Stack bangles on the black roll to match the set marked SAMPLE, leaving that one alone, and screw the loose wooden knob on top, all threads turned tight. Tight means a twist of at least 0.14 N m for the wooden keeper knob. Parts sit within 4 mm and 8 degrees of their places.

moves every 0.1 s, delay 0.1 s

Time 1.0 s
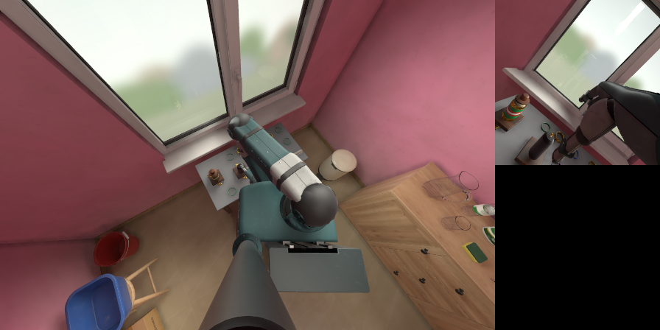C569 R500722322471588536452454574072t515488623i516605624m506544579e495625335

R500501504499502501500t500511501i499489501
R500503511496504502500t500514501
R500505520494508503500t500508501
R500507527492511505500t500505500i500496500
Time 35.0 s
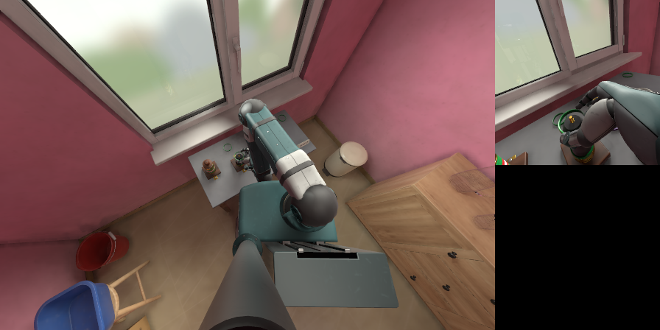C569 R491726353424558529535500594036t515511624i515581625m506544571e506617342

R500523500
R500527500
R501528500
R501526500
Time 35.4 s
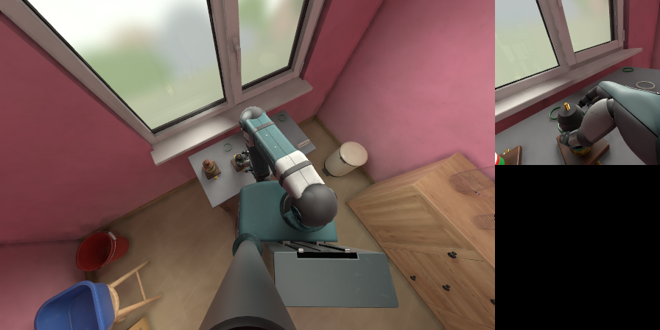C569 R491735352424558529535500594037t516511625i515581625m506544572e506626341

R501521500
R501512500
hold
hold
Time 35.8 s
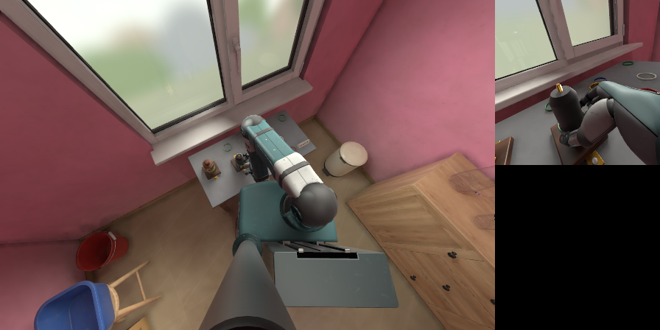C569 R491744352424558529535500594037t516511625i515581625m506544572e507634340

hold
R503499499500501500500t500501500i500499500
R506498498t501500500i500500501
R514496494500503500500t500498500i500502500
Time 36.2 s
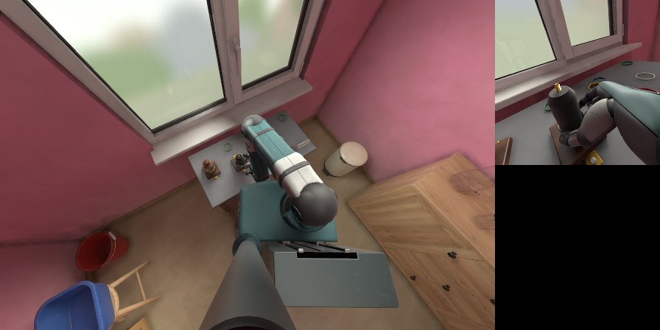C569 R492744352424558530536500593037t516511625i515581626m506544572e508634340

R523494491500505501500t500495500i500505500
R533494490500508500500t499493500i500508499m500500501
R540494493500511500500m500500502
R544497500499513499500
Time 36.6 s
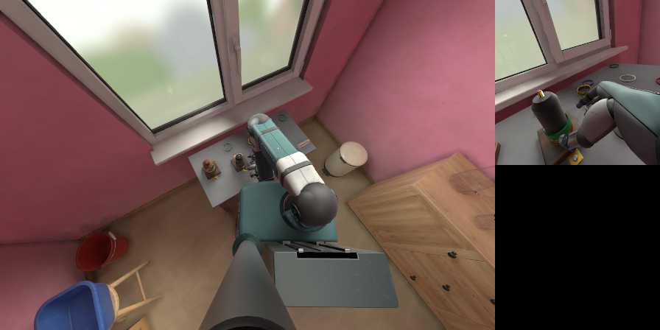C569 R502741349427558536544500590045t516506625i515587625m506544572e513635342

R546500508499515499500
R546502514499515498500m500500501
R547503517499515498500
R547503518499515498500
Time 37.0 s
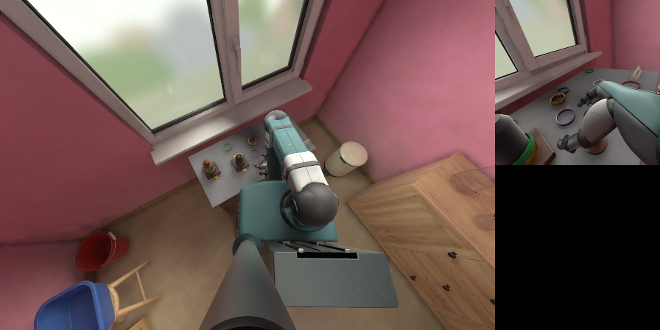C569 R521741353437560550562500579048t515504625i515590625m506544574e529636347

R546503518499514498500
R543503517498513499500
R538502515499511499500
R529501511499508499500
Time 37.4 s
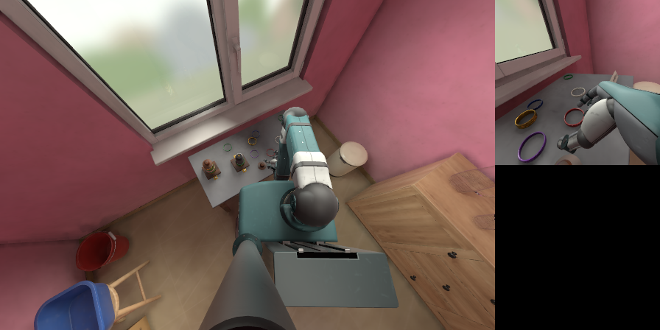C569 R540743361449562560576501565048t515504625i515590625m506544574e547634349

R520501507499505499500
R513501504499503499500
R507501502
R504500501500501500500
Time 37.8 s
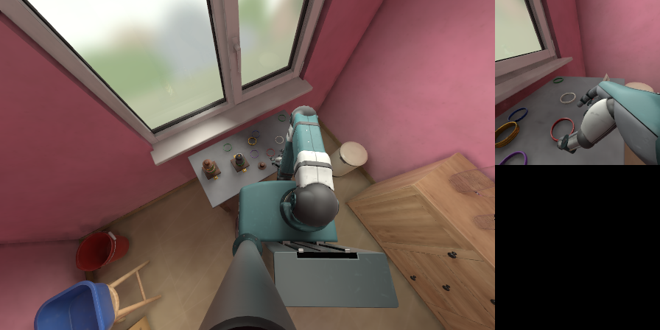C569 R547743363454563562580500560048t515504625i515590625m506544574e554632348

hold
hold
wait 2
R495505506500498500500
R490511513500496500500
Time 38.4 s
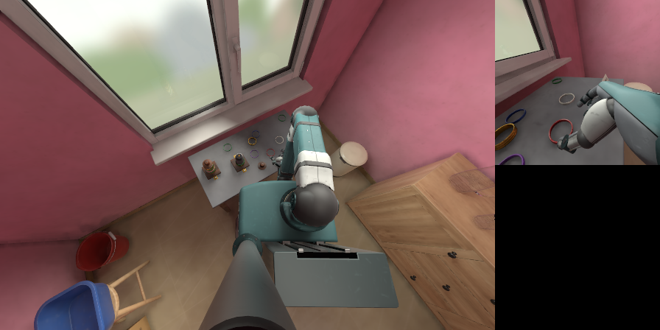C569 R548743364454563563581500559048t515504625i515590625m506544574e555632348

R487516516500496500500
R487519515500496500500
R491519510500497500500
R496517505
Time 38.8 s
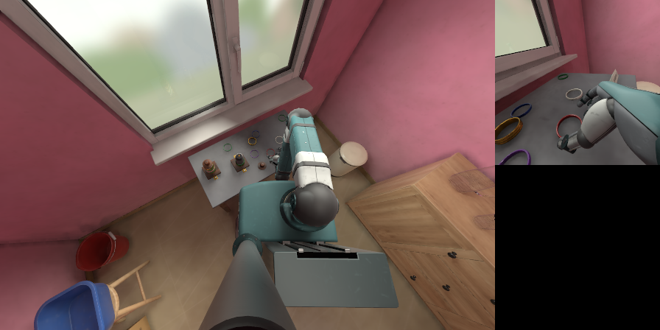C569 R543749369451563560577500563048t515504625i515590625m506544574e551636348

R499511502
hold
hold
Rt498500500
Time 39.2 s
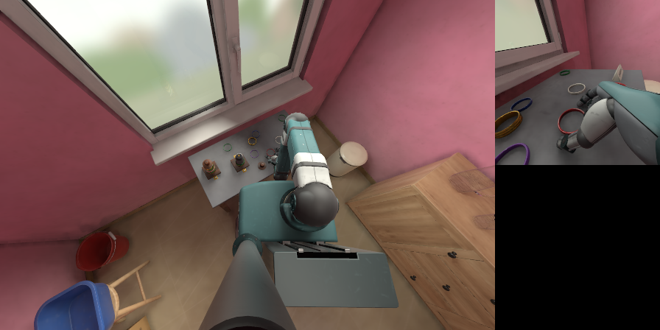C569 R542754371450562560576500564048t517504625i515590625m506544574e549640347

Rt498504500i500494501
Ri500494500
hold
Rt498504500
Rt498504500
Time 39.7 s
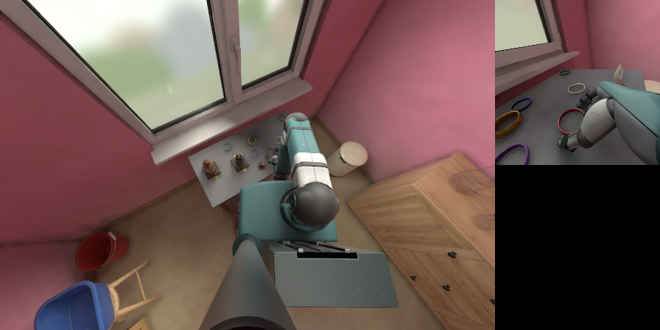C569 R542754371450563560577500564044t517505625i516585625m506544574e549640347

Rt498503500i499496500
Rt499510500i500488500m500500498
Rt499517499i500482499m500500497
Rt499517498i500483498m500500497
Rt499509499i500490499m500500497
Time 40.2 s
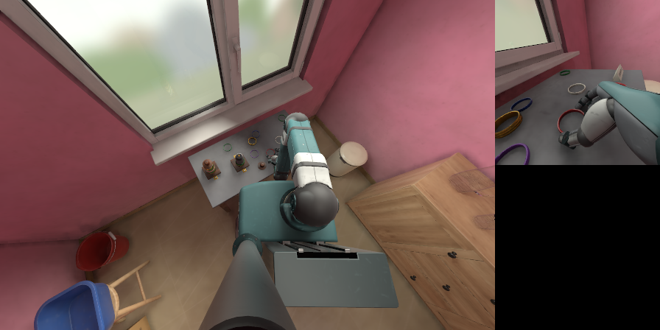C569 R542754371450562560576500564036t517511625i516579625m506544572e549640347

Rt498500500i499499500m500500497
Rt498499500m500500497
hold
R500500500m500500501
R500492500m500500502
R499483499t499502500m500500503
